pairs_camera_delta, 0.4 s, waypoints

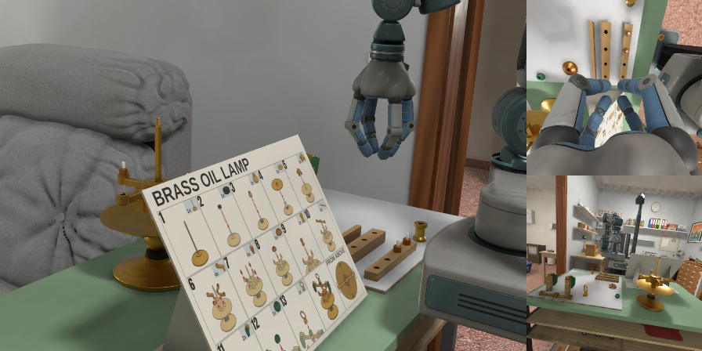R 211 -51 1226, -4 96 27, 27 27 -92, 22, tips 0 -21 157, 21 0 157, 0 21 157, -21 0 157. Base. Camera 498, 4 -96 -26

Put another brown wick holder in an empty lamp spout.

position x=+52 y=+132 z=+58 rotation rx=+0.1 ry=+3.1 rz=+0.7 grip=-1 thumb thumb_x=+0 thumb_y=+0 thumb_z=+0 index index_x=+0 index_y=+0 index_z=+0 middle middle_x=+0 middle_y=+0 middle_z=+0 ring ring_x=+0 ring_y=+0 ring_z=+0
